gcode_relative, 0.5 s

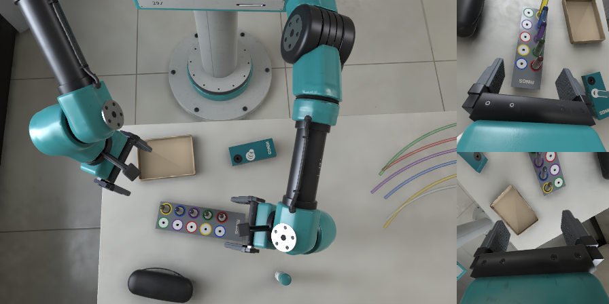R 708 -138 169, 17 40 -90, 93 -36 2, 94. L 814 92 77, -9 -79 -61, -99 12 -1, 94. Camera 853 82 913, -24 -2 -97, -3 100 -1

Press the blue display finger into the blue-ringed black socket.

T1 G91 G1 X-0.3 Y-1.0 Z0.3
T2 G91 G1 X-41.2 Y25.4 Z65.6
